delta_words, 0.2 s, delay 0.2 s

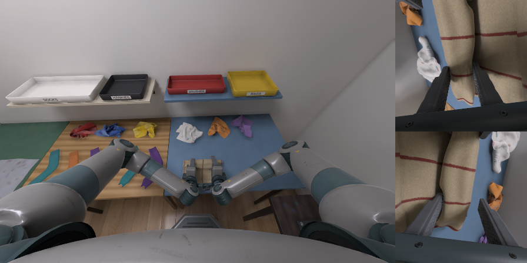R 93 762 352, -4 57 82, 0 -82 57, 65. L -29 772 351, 3 57 82, 0 82 -57, 41. Base. Head 0 52. Camera 806, 0 79 62, 100 0 0

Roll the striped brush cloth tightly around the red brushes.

R right 1 down 1 away 1 tipnear 12 open 8 L left 1 down 1 tipaway 0 close 3 B500500500 E500500
